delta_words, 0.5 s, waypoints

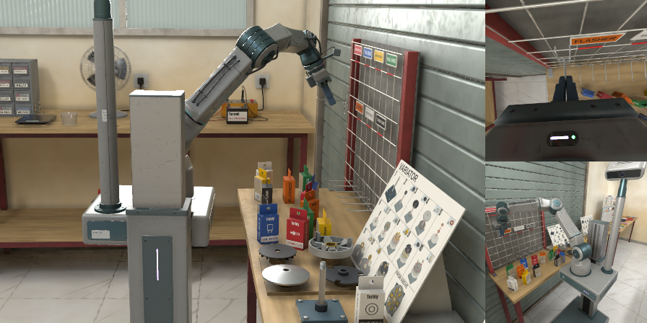R 310 323 2159, 47 88 3, 7 0 -100, 3. Base. Camera 674, 0 24 97, 100 -1 0

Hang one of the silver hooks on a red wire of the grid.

R right 6 up 106 away 1 tipleft 1 close 3 B500500500
